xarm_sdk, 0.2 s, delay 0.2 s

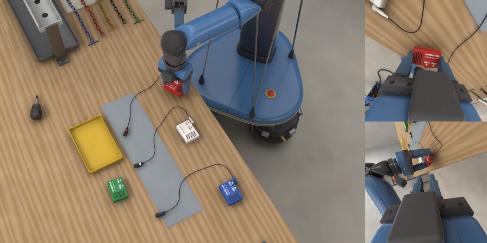R 445 -127 114, 82 37 -44, -38 -22 -90, 20. L 584 -76 36, -5 -1 -100, -11 -99 1, 64. Camera 1475 365 1498, -46 -22 -86, -41 91 -1
right.set_servo_cartesian([445.1, -127.2, 114.1, -115.9, -2.0, -64.6])
right.set_gripper_position(177)
left.set_servo_cartesian([583.6, -75.6, 35.9, 179.1, 2.8, -6.6])
left.set_gripper_position(579)

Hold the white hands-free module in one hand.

right.set_servo_cartesian([445.2, -127.2, 113.9, -115.9, -2.2, -64.6])
left.set_servo_cartesian([585.7, -76.9, 19.7, 179.9, 0.5, -9.8])
left.set_gripper_position(488)
